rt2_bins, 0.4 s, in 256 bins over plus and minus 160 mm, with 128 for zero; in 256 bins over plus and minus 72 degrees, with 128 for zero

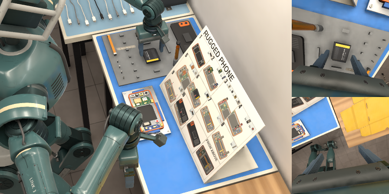R 300 -328 253, 0 0 -100, 0 -100 0, 110. L 463 261 46, 0 -1 -100, -99 -15 0, 68. Base. Camera 233 -949 1360, 11 60 -79, 99 -14 2

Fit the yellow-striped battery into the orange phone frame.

0 128 128 128 128 128 128 0 128 128 126 128 128 128 97 128 128 128
